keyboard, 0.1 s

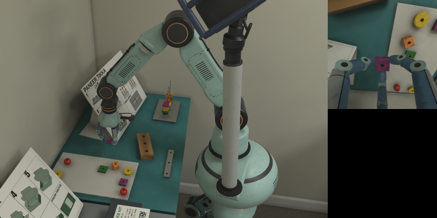R -186 875 1008, -1 100 0, -52 -1 -85, 31, tips 0 -25 146, 21 12 147, -19 11 146. Base. Camera 978, 2 58 82, 100 -4 0

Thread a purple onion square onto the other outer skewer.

> d12 r6 w19 x15
